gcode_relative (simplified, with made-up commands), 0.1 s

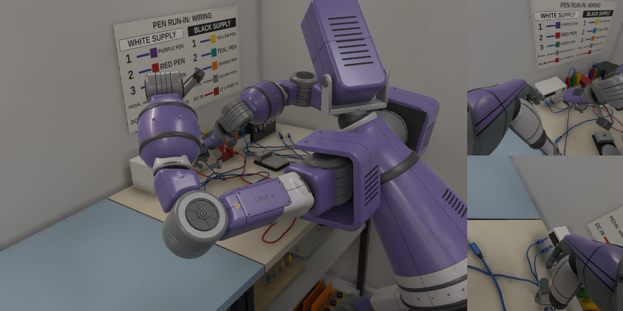R 553 55 895, 15 -24 -96, 90 45 3, 11, tips 17 29 107, 17 65 108, 6 44 74, -10 40 66. L 451 232 1077, -8 -49 -87, -99 17 0, 96, tips 15 12 123, 21 -106 124, 4 -106 125, -13 -107 122. Base. Camera -272 939 1456, 58 -71 -40, -79 -61 -5

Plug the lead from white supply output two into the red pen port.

T1 G91 G1 X-8.1 Y13.6 Z-9.7 A3.9 B1.9 C-2.8 S10.4
